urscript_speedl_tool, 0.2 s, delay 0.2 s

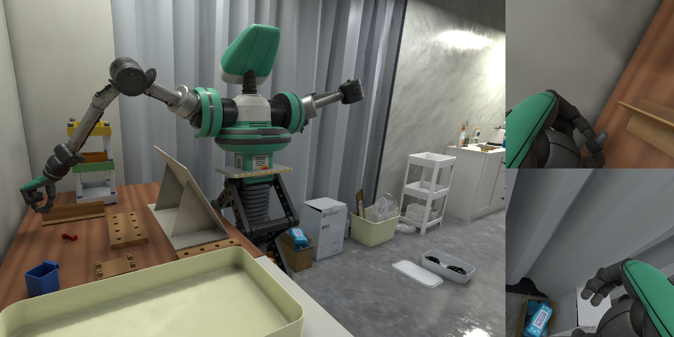R 301 183 1703, 0 100 1, -11 -1 99, 36, tips 15 21 124, 24 73 126, 6 73 126, -10 40 66, -21 39 60. L -704 399 876, -2 100 -7, 100 2 1, 7, tips 15 -31 124, 15 -63 125, 7 -44 63, -10 -42 56, -22 -42 51. Base. Camera 479, 1 25 97, 100 -4 0

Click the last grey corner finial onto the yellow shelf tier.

speedl(in_tool([0.000, 0.000, 0.000, 0.00, 0.00, 0.00]), a=5) # right
rq_move(160) # right
set_thumb([0.000, 0.000, 0.000]) # right
set_index([0.000, 0.000, 0.000]) # right
set_middle([0.000, 0.000, 0.000]) # right
set_ring([0.000, 0.000, 0.000]) # right
set_little([0.000, 0.000, 0.000]) # right
speedl(in_tool([-0.006, 0.002, 0.116, -0.02, 0.02, -0.30]), a=5) # left
rq_move(255) # left
set_thumb([0.000, 0.000, 0.000]) # left
set_index([0.000, 0.000, 0.000]) # left
set_middle([0.000, 0.000, 0.000]) # left
set_ring([0.000, 0.000, 0.000]) # left
set_little([0.000, 0.000, 0.000]) # left
set_base([0.000, 0.000, 0.00])
